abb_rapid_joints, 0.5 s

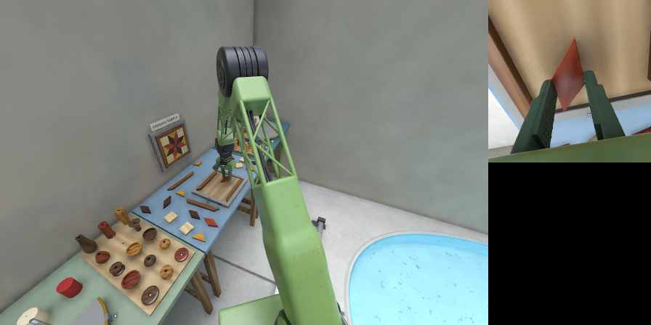R joints -9 40 109 0 30 -133, 807 118 45, 0 0 -100, 62 78 0, 33. Torso joints 554. Base. Head -12 36. Camera 26 176 721, 79 -17 -58, -21 -98 0
MoveAbsJ [-8.9,40.4,109.1,0.5,30.4,-133.1], vmax, fine, tool0;
g_MoveTo 33.5;
Set_torso [553.7];
Set_base [0.0,0.0,0.0];
Set_head [-12.2,35.6];

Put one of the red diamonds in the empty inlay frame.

MoveAbsJ [-8.9,41.1,109.3,0.5,29.6,-133.1], vmax, fine, tool0;
g_MoveTo 25.4;
Set_base [0.1,0.0,0.0];
Set_head [-12.0,35.6];
